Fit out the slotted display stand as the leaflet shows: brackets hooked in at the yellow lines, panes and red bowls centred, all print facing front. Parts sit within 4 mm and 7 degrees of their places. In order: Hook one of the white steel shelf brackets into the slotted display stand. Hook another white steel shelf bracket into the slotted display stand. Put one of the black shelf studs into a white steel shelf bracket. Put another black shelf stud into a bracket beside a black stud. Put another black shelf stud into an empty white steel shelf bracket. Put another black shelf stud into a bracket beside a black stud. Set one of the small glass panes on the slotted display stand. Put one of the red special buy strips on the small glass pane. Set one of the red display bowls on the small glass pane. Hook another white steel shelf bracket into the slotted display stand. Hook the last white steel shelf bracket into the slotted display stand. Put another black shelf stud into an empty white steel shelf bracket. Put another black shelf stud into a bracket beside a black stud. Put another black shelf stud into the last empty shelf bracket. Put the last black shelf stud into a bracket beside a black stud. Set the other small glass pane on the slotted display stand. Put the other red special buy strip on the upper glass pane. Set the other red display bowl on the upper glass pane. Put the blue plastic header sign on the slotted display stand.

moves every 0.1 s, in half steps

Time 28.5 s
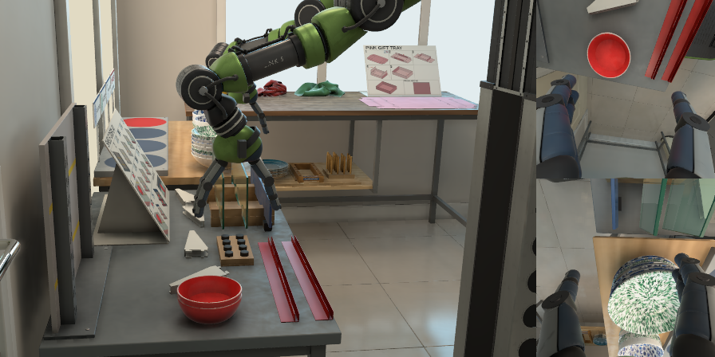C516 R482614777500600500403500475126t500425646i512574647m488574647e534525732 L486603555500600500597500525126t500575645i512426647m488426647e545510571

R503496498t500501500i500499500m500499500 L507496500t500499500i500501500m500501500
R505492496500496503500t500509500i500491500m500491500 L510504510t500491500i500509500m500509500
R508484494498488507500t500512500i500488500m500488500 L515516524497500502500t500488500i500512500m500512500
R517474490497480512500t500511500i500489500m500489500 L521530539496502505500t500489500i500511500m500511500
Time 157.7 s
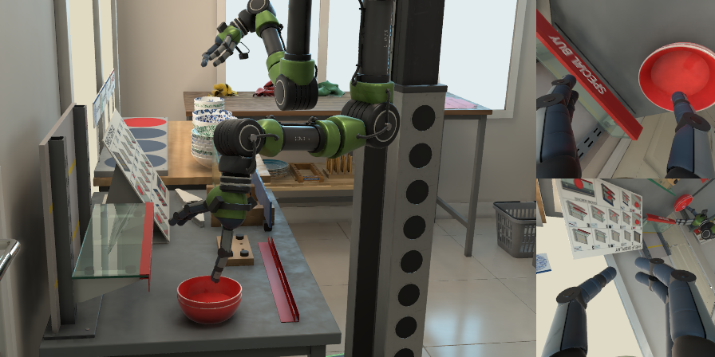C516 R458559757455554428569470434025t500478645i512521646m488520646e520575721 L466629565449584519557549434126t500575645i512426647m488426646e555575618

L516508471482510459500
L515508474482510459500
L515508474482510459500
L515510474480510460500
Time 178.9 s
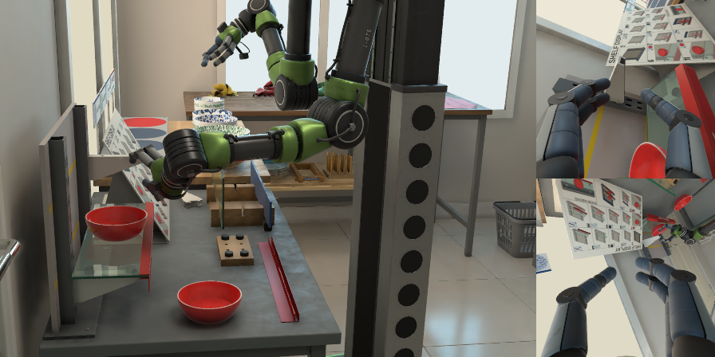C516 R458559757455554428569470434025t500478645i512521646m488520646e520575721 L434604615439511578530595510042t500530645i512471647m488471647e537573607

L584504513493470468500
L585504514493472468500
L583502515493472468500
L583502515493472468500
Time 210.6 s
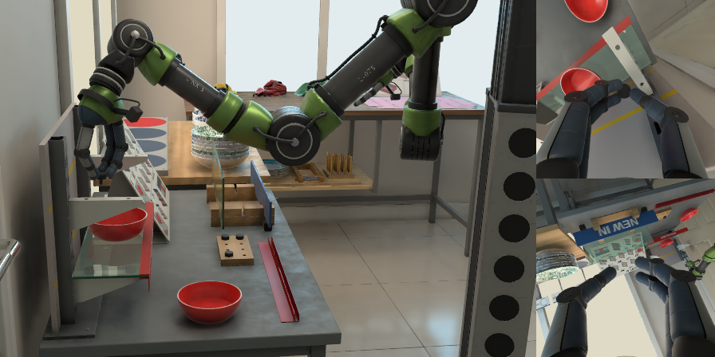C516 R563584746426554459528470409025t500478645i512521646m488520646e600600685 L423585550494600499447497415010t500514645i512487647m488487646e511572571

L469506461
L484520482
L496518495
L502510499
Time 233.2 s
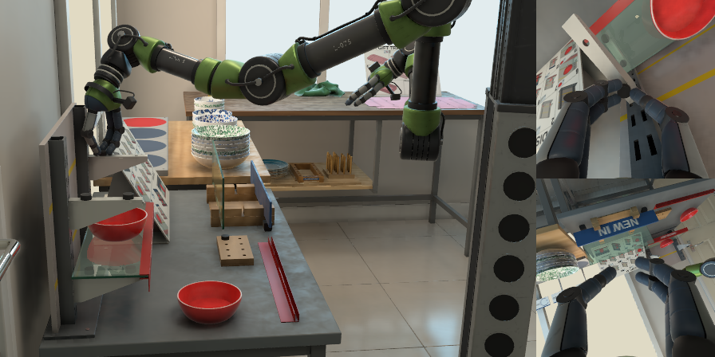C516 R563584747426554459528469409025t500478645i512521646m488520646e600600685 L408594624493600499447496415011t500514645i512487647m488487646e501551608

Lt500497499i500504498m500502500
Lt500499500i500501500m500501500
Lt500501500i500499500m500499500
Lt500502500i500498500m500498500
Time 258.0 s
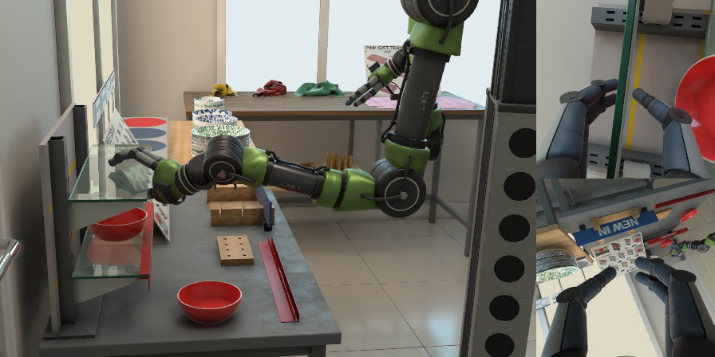C516 R563584746426554459528470409025t500478645i512521646m488520646e600600685 L424596586406488532489599503018t500518645i512483646m488484646e564599576

R500500497 L507500500t500501500
R488508484503492498500 L527498503
R473518467506484495500 L551498505
R454530444510474493500 L584500510
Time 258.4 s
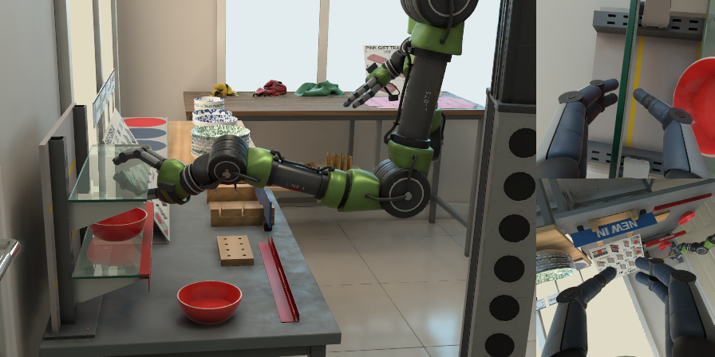C516 R561585744429555457532471410025t500478645i512521646m488520646e600600683 L428596587406488532489599503020t500519645i512482647m488482647e567599576

R438540426510466490500 L607498510
R430546415513462488500 L611492505500502503500
R426548410514460489500 L601484492499504506500
R427548407516458488500 L592468470496508511500
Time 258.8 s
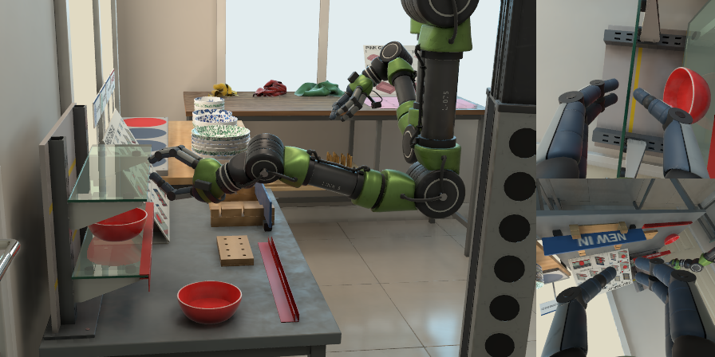C516 R549593730443563447549474417025t500478645i512521646m488520646e602599673 L446594588406488533488599502020t500519645i512482647m488482647e585599578

R429548403516458488500 L590454446493512515500
R432546401517458490500 L591440431491512519500
R435542399517460490500 L591436425491512522500
R439540394520462490500 L592434422491512524500
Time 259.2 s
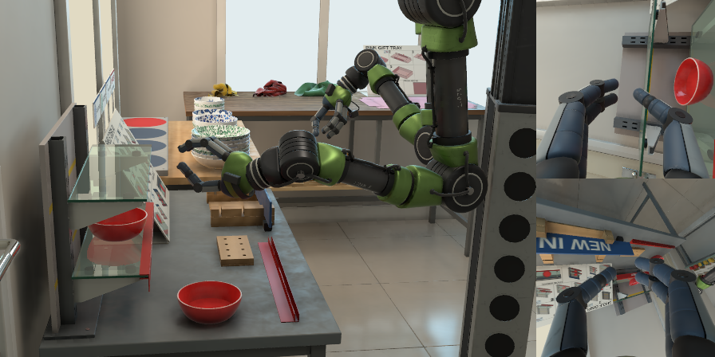C516 R537602713463572442567478429025t500478645i512521646m488520646e610598668 L462586578410481540479598499020t500519645i512482647m488482647e595598583

R442540388521462492500 L591432421491512524500
R447540385522462493500 L591432421489512526500
R452542381524464495500 L592434422489512526500
R457542378525466497500 L592436422490512527500
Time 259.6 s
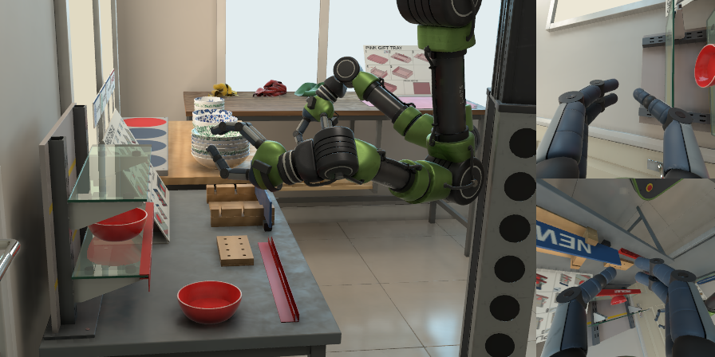C516 R528609693480582446581482444025t500478645i512521646m488520646e620597673 L478574564417472548465594495020t500519645i512482647m488482647e595597591

R461544377524466499500 L592436422490512527500
R466544376523466501500 L593436424490512527500
R466546376523466501500 L590440426489512526500
R467546375524466502500 L576450439491510522500
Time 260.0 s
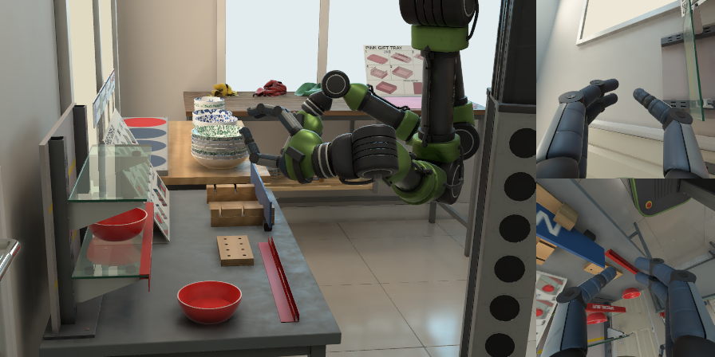C516 R522618672492589456591488460025t500478645i512521646m488520646e622597684 L495563551425463555451587492020t500519645i512482647m488482647e586598592

R469546374524468502500 L557464453495508516500
R472546374524468502500 L533480473497506510500
R472546374524470502500 L516490488
R473544373524470502500
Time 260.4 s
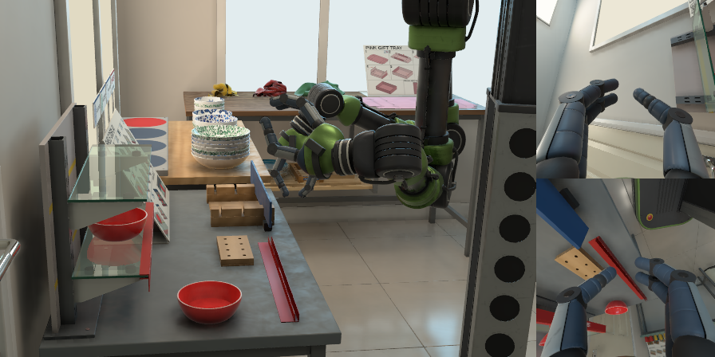C516 R517626650499595469597494478025t500478645i512521646m488520646e612599689 L502558545430459559445583491020t500519645i512482647m488482647e582599587

R473544373524470502500
R476544373525470504500
R479546374524470505500
R482548374524472505500
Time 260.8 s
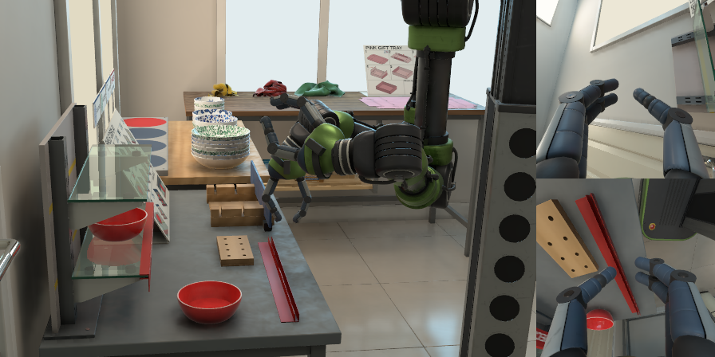C516 R512635628501599485600498495025t500478645i512521646m488520646e597600684 L502558545430459559444583491020t500519645i512482647m488482647e582599587

R483550379524474505500
R487552398520478503500
R490554423514482502500
R495550456508490501500
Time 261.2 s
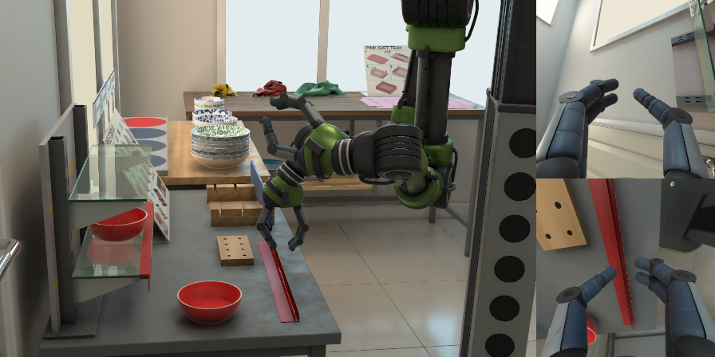C516 R509644609501600499600499509025t500478645i512521646m488520646e587598672 L502558545430459559444583491020t500519645i512482647m488482647e582599587

R497540480
R501524494
R503510500
hold
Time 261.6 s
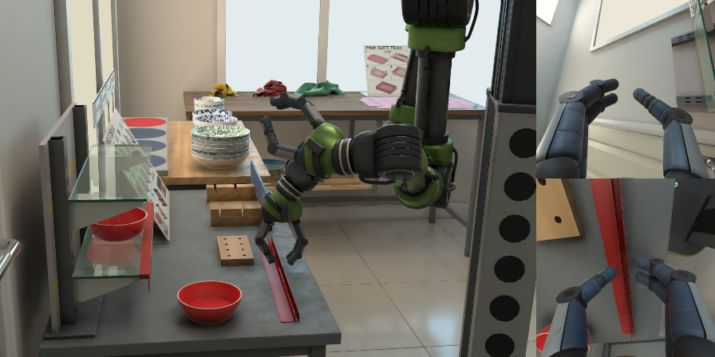C516 R509650606501600500599499511025t500478645i512521646m488520646e586598671 L502558545430459559444583491020t500519645i512482647m488482647e582599587

hold
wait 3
L502498503
R501498504
hold
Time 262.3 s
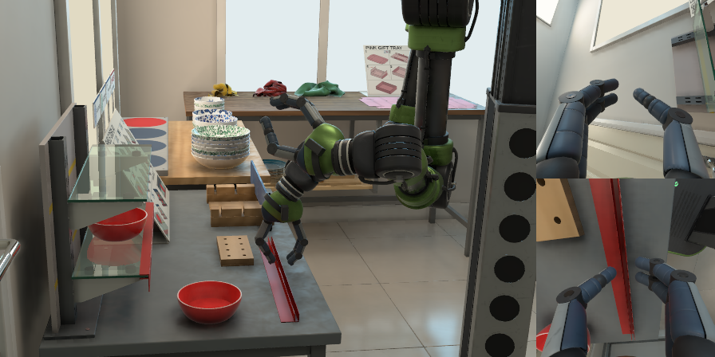C516 R509650607500600500599499511025t500478645i512521646m488520646e586598671 L502558545430459559444583491020t500519645i512482647m488482647e582599587

hold
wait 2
Lt500508503i500492503m500492503
Lt500525505i500474505m500474505
Lt500540503i500461503m500456502
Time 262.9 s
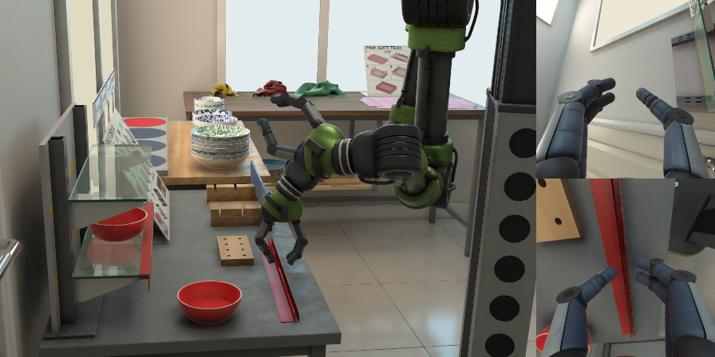C516 R509650607501600500599499511025t500478645i512521646m488520646e586598671 L502558545430459559444583491038t500528649i512473650m488473650e582599587

Lt500545497i500454497m500454497
Li500466495m500468495
Lt500518496
Li500493498m500494498
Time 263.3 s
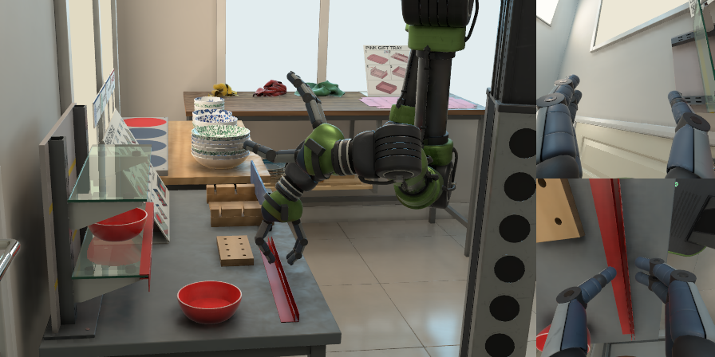C516 R509650607501600500599499511025t500478645i512521646m488520646e586598671 L502558545430459559444583491126t500572646i512428647m488428648e582599587

hold
R501502502500498500500 Lt500496500i500504500m500503500
R504514502501498502500 Lt500488500i500512500m500511500
R504526502 Lm500511499
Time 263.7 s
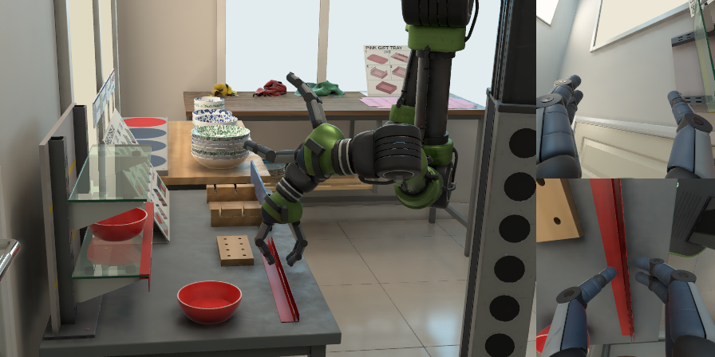C516 R509651607500600500599500512025t500478645i512521646m488520646e586598671 L502558545430459559444583491115t500567646i512435648m488434648e582599587

R504530502 Lt500490499i500510499m500509499
R502528503 Lt500490499i500510499m500510499
Lt500489500i500510500m500511500
Lt500488500i500511500m500512500
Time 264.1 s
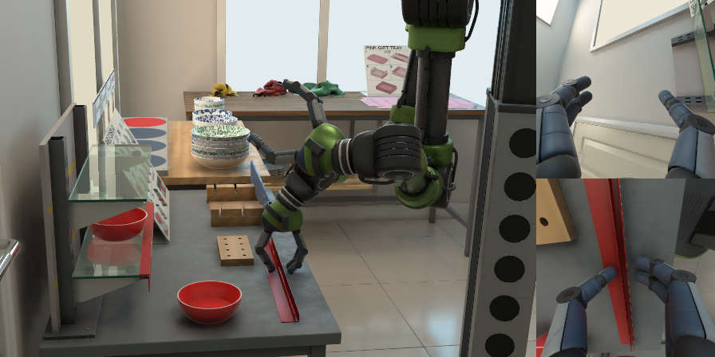C516 R509655607500600501599500512025t500479645i512521646m488520646e586598671 L502558545430459559444583491090t500554646i512447647m488447647e582599587

R503502500 Lt500488498i500512498m500512498
Rt500503500i500497500m500497500 Lt500488494i500511495m500512494
Rt500504500i500496500m500496500 Lt500487487i500512488m500513488
Ri500496500 Lt500489489i500510490m500510490
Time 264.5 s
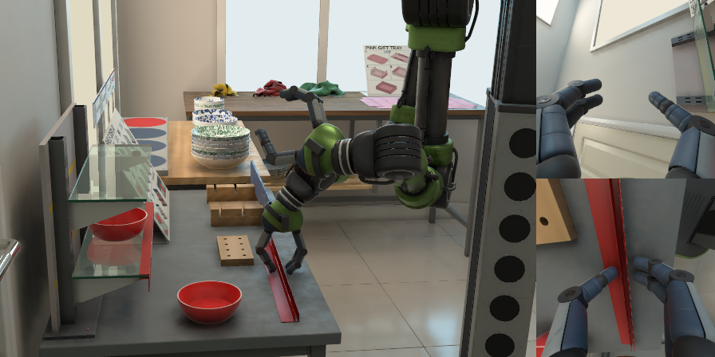C516 R509655607500600501599500512020t500481645i512518646m488518646e586598671 L502558545430459559444583491057t500538637i512463639m488464638e582599587

Rt500504500i500496500m500496500 Lt500495499i500504499m500503499
Rt500504500i500496500m500496500 Lt500499497i500501497m500501497
Rt500504500i500496500 Lt500498499i500501499m500501499
Rt500504500i500496500m500496500 Lt500491495i500506497m500506497
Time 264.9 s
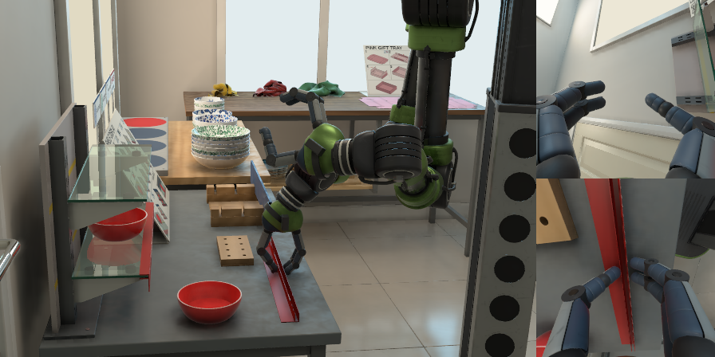C516 R509655607499600501599500512012t500485645i512514646m488514646e586598671 L502558545430459559444583491050t500533633i512466635m488467635e582599587

Rt500504500i500496500m500496500 Lt500499496i500501496m500501496
Rt500504500i500496500m500496500 Lt500499499i500501499m500501499
Rt500499500i500495500m500496500 Lt500492494i500508494m500507494
Rt500503499i500497499m500498499 Lt500501499i500501498m500500498
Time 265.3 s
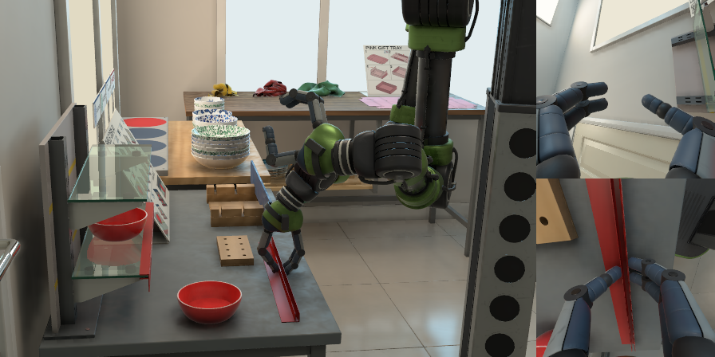C516 R509655607500600501599500512007t500487645i512511647m488511647e586598671 L502558545430459559444583491037t500527629i512472631m488472631e582599587

Rt500511495i500492496m500492496 Li500499498
Rt500518491i500487494m500487494
Rt500520490i500486493m500486493
Rt500518491m500486494
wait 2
R501478502
